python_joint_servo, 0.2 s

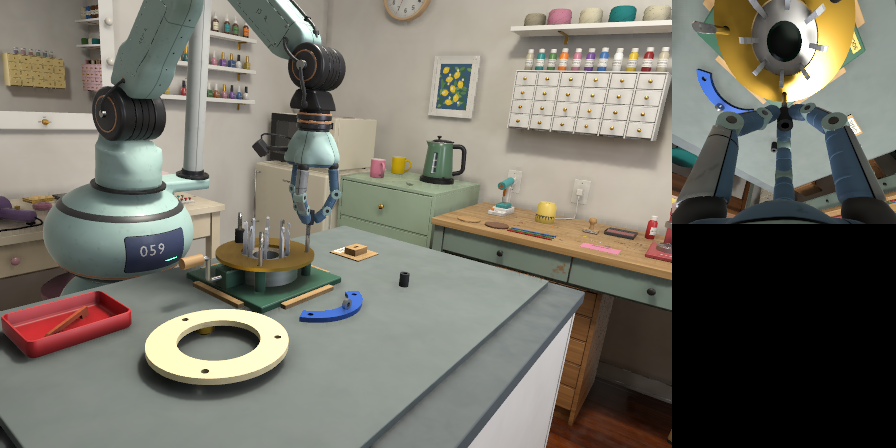R joints -6 25 99 -1 50 -103, 500 57 139, 0 0 -100, -34 94 0, 13, tips 0 -14 146, 13 7 147, -13 7 147. Torso joints 310. Base. Camera 1036 -553 334, -59 76 -25, 78 63 7
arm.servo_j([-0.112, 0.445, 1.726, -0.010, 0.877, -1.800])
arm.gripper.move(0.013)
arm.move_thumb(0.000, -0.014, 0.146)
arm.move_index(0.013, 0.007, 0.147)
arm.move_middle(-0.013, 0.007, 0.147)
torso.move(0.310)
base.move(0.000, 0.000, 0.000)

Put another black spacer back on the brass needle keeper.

arm.servo_j([-0.112, 0.461, 1.733, -0.010, 0.854, -1.800])
arm.gripper.move(0.000)
arm.move_thumb(0.000, -0.009, 0.144)
arm.move_index(0.005, 0.004, 0.143)
arm.move_middle(-0.005, 0.003, 0.143)
